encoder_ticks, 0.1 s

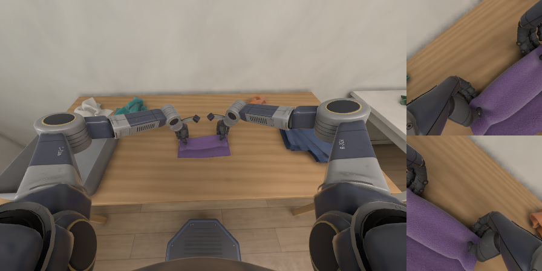R joints 23 86 -114 68 85 -48 44, 569 -97 824, -31 5 -95, 94 15 -30, 15, tips 16 33 123, 21 62 124, 4 65 124, -13 63 122, -28 65 109. L joints 27 80 -107 75 71 -56 59, 548 96 823, -31 -10 -95, -95 0 31, 19, tips 16 -30 124, 21 -63 124, 4 -65 125, -13 -64 122, -28 -65 110. Torso joints 572. Base. Head 0 52. Camera 108 0 1426, 62 0 -79, 0 -100 0
2313,3024,751,2826,3012,1500,2550,15,16,33,123,21,62,124,4,65,124,-13,63,122,-28,65,109,2360,2962,833,2905,2851,1409,2718,19,16,-30,124,21,-63,124,4,-65,125,-13,-64,122,-28,-65,110,572,0,0,2048,2047,2636

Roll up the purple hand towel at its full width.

2313,3021,748,2825,3010,1501,2552,0,16,44,119,21,58,123,4,62,123,-13,61,122,-27,64,109,2360,2959,831,2903,2849,1410,2719,4,16,-45,120,20,-58,123,4,-62,124,-13,-61,121,-28,-64,110,571,0,0,2048,2048,2636
